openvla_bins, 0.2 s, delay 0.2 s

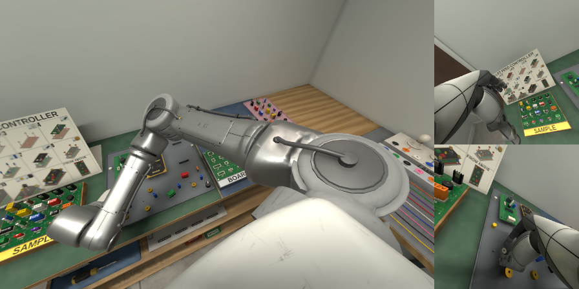R -366 241 609, 0 63 77, -6 -77 63, 11, tips 16 32 134, 16 72 136, 7 47 80, -11 43 72. L -598 63 236, 0 66 75, 63 58 -51, 104, tips 9 10 133, 25 -112 135, 6 -113 135, -11 -113 131. Base. Head -39 48. Camera 637, 0 -66 -75

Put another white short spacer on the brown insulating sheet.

128 128 128 128 128 128 9 128 130 128 128 126 128 128 128 128 128 128 128 128 128 128 128 128 128 255 128 128 128 128 128 128 128 128 128 128 128 128 128 128 128 128 128
